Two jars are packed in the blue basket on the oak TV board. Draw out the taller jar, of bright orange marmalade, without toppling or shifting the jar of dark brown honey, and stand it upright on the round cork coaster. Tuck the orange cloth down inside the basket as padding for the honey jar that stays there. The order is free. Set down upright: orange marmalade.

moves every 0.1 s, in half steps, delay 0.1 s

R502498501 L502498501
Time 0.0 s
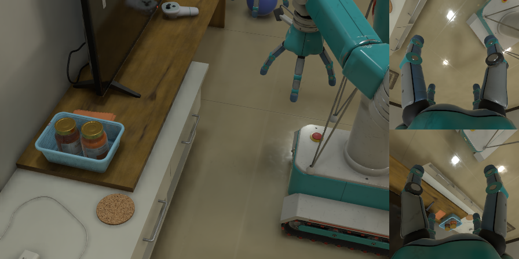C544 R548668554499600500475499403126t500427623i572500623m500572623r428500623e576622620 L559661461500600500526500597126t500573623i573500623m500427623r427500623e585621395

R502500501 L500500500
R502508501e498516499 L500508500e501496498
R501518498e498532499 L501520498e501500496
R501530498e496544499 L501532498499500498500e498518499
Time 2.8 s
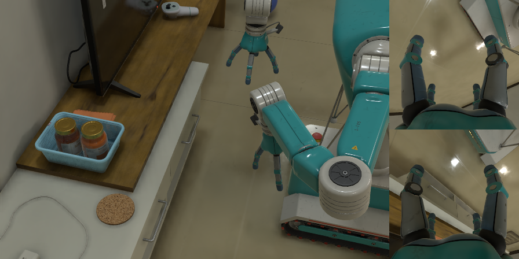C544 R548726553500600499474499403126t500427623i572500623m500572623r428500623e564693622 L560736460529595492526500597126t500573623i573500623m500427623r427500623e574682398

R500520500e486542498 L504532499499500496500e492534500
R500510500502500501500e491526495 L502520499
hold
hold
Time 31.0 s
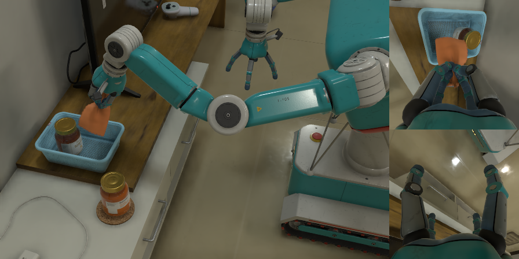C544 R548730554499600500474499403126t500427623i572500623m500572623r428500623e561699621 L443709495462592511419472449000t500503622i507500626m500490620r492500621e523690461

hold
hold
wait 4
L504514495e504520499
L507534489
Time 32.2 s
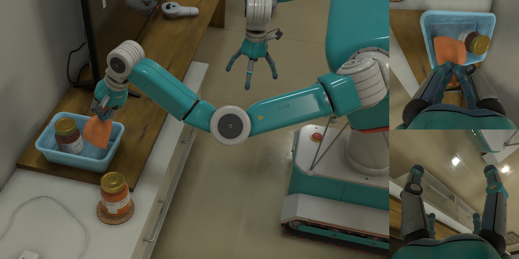C544 R548729553499600500474499403126t500427623i572500623m500572623r428500623e561699621 L443722492461592511418472450000t500503622i507500626m500490620r492500621e526699459

L479558502
L475556508
L475550510499500502500
L479544509
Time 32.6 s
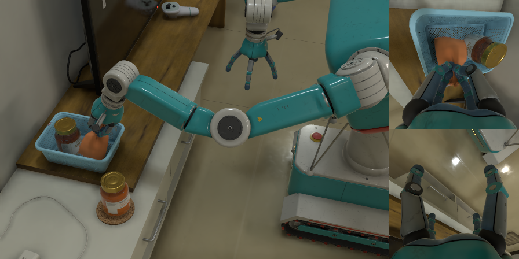C544 R548729554499600500474499403126t500427623i572500623m500572623r428500623e561699621 L438736493462592511418472450000t500503622i507500626m500490620r492500621e525700464

L486540506
L489538503
L491534504
L495524503
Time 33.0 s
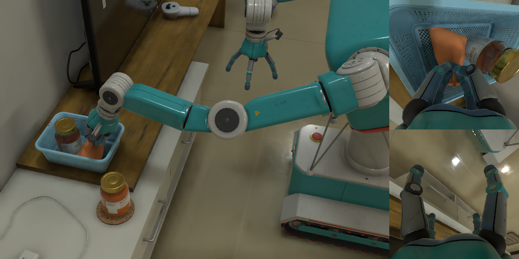C544 R548730554499600500474499403126t500427623i572500623m500572623r428500623e561699621 L434744494461592511418471450000t500503622i507500626m500490620r492500621e525700468

L498512501
L500502500
hold
hold
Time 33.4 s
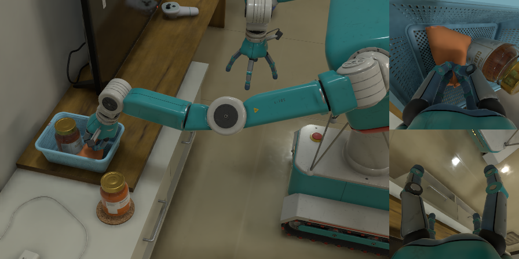C544 R548730554499600500474499403126t500427623i572500623m500572623r428500623e561699621 L433748495461591511418471450000t500503622i507500626m500490620r492500621e524699470

Lt500471473i456500449m500538463r537500461
Lt500480483i465500465m500530476r529500474
Lt500501497i490500488m500508495r506500494
Lt500518501i513500497m500489502r487500501
Lt500521502i517500498m500486503r484500502
Lt500520503i518500500m500485503r484500502
Lt500508501i511500501m500491502r491500502
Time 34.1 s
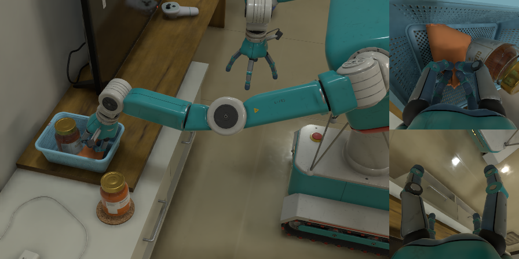C544 R548730554499600500474499403126t500427623i572500623m500572623r428500623e561699621 L433748495461591511418471450019t500516622i513500622m500484622r484500621e525700470

Li504500501m500497501r497500501
L502492501t500499500i500500501r501500500
L502476499m500501500
L505458497t500499500i499500500
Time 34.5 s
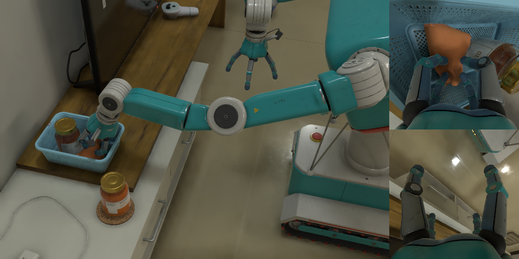C544 R548730554499600500474499403126t500427623i572500623m500572623r428500623e561699621 L434748495461591511418471450036t500524623i524500623m500476624r475500623e525700470

L509444496
L512434495
L517420492e500492477
L524404490t500504500i504500500m500496500r496500500e499488475
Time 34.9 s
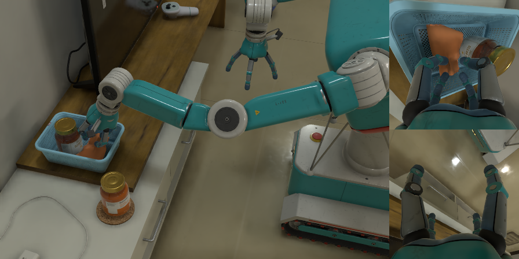C544 R548730553499600500474499403126t500427623i572500623m500572623r428500623e561699621 L435737494461591511419471450034t500523623i523500623m500476624r476500623e524698466

L532398488t500513500i513500500m500488500r487500500
L539396486t500521500i521500500m500479500r479500500
L541406486t500525500i526500500m500474500r474500500
L537422487t500527500i528500499m500471499r472500500
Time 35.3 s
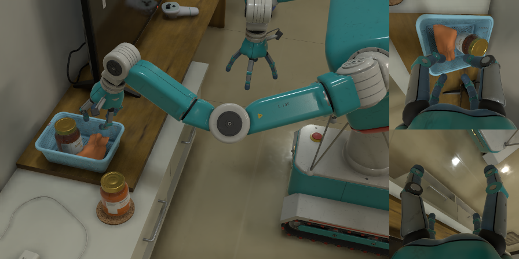C544 R548729553499600500474499403126t500427623i572500623m500572623r428500623e561699621 L443714491460591511419471450062t500539623i537500624m500463624r463500623e524694457

L527440491t500528500i529500499m500471499r471500500e501476475
L519458493i524500499m500476499r476500499e500478479
L509478496
Lt500505499
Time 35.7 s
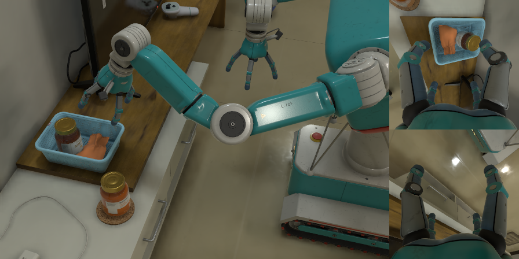C544 R548730554499600500474499403126t500427623i572500623m500572623r428500623e561700621 L448703489461591511419471450121t500567624i566500624m500433624r434500624e524690453

Lt500503500m500499500
hold
hold
hold
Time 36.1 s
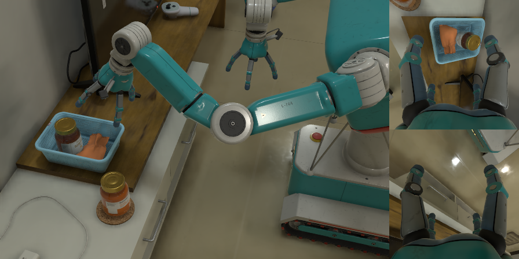C544 R548730554499600500474499403126t500427623i572500623m500572623r428500623e561700621 L448703489461591511418471450126t500573623i573500623m500427623r427500623e524690453

hold
hold
hold
hold
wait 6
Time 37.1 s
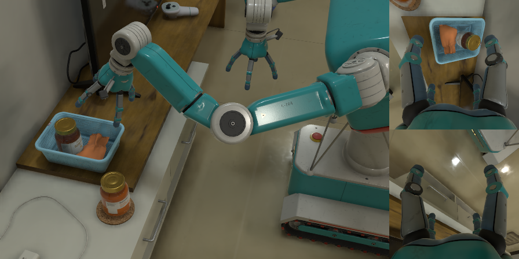C544 R548730554499600500474499403126t500427623i572500623m500572623r428500623e561700621 L448703489461591511418471450126t500573623i573500623m500427623r427500623e524690453

L502496499
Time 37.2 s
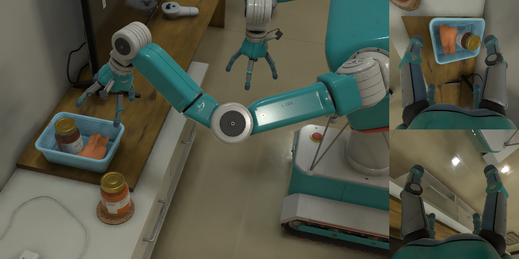C544 R548730554499600500474499403126t500427623i572500623m500572623r428500623e561700621 L448703489461591511418471450126t500573623i573500623m500427623r427500623e524690453

done
